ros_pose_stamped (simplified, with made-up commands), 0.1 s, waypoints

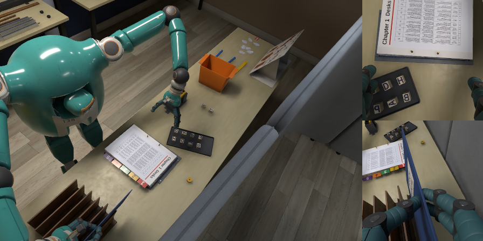R 621 -188 294, -4 69 -73, 100 -2 -7, 0, tips 0 -9 144, 12 4 146, -12 6 145. L 331 342 175, 9 -35 -93, -97 -22 -1, 126, tips 0 75 145, 12 -74 147, -12 -74 147. Base. Camera 870 -216 1152, -38 49 -78, 65 75 15
right_pose: {position: {x: 0.6208, y: -0.1878, z: 0.2938}, orientation: {x: -0.672, y: -0.642, z: -0.238, w: 0.283}}
right_gripper: {position: 0.0000}
right_thumb: {thumb_x: 0.0000, thumb_y: -0.0087, thumb_z: 0.1437}
right_index: {index_x: 0.0115, index_y: 0.0043, index_z: 0.1458}
right_middle: {middle_x: -0.0115, middle_y: 0.0059, middle_z: 0.1454}
left_pose: {position: {x: 0.3315, y: 0.3424, z: 0.1749}, orientation: {x: 0.768, y: -0.613, z: 0.149, w: 0.112}}
left_gripper: {position: 0.1261}
left_thumb: {thumb_x: 0.0000, thumb_y: 0.0751, thumb_z: 0.1454}
left_index: {index_x: 0.0115, index_y: -0.0740, index_z: 0.1466}
left_middle: {middle_x: -0.0115, middle_y: -0.0740, middle_z: 0.1466}
base: {forward: 0.0000, left: 0.0000, turn_left: 0.000}

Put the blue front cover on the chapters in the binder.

right_pose: {position: {x: 0.6183, y: -0.1612, z: 0.3106}, orientation: {x: -0.678, y: -0.636, z: -0.251, w: 0.269}}
right_thumb: {thumb_x: 0.0000, thumb_y: 0.0184, thumb_z: 0.1257}
right_index: {index_x: 0.0115, index_y: -0.0188, index_z: 0.1326}
right_middle: {middle_x: -0.0115, middle_y: -0.0168, middle_z: 0.1326}
left_pose: {position: {x: 0.3312, y: 0.3426, z: 0.1746}, orientation: {x: 0.768, y: -0.613, z: 0.149, w: 0.113}}
base: {forward: -0.0008, left: 0.0005, turn_left: 0.000}
